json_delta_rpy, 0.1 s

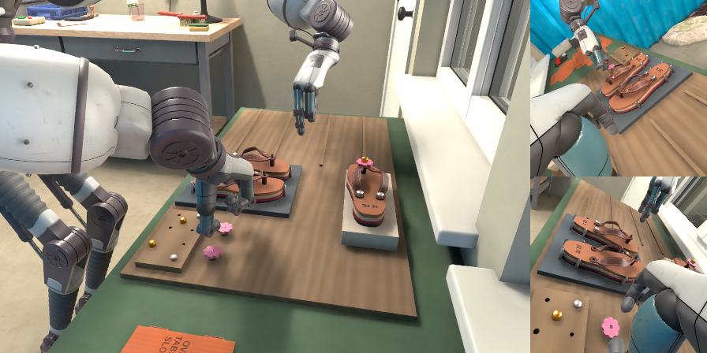R 670 -321 41, -1 0 -100, 34 94 0, 25, tips 24 27 133, 25 90 135, 9 54 93. L 752 67 101, 1 -1 -100, 13 99 -1, 47, tips 21 -12 154, 21 -104 155, 9 -54 93. Base. Camera 880 -910 464, -21 86 -47, 97 23 0

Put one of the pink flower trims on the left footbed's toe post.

{"right": {"position": {"x": -1.4, "y": 1.1, "z": -4.4}, "rotation": {"roll": 0.0, "pitch": 0.0, "yaw": -0.4}}}
